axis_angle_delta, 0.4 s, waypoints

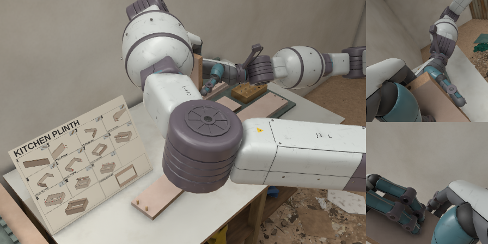R 686 60 421, 11 99 -1, 99 -11 -1, 99, tips 22 -3 154, 34 117 155, 9 116 155. L 688 71 457, 0 -1 -100, 13 99 -1, 12, tips 22 -41 153, 30 -73 154, 6 -74 154. Base. Camera 189 902 1078, 40 -66 -63, -85 -52 0

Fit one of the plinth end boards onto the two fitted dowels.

right position: -0.2 -1.9 0.0; rotation: 0.08 0.98 0.19 0.1; gripper: 11.5; thumb: 0.0 -0.6 -0.1; index: 0.0 0.7 0.0; middle: 0.0 0.9 0.0
left position: 0.0 0.0 0.1; rotation: 0.91 -0.09 -0.40 0.1; gripper: 0.0; thumb: 0.2 -2.1 -0.7; index: -0.1 1.4 -0.5; middle: 0.0 0.7 -0.3
base: 0.0 0.0 0.0
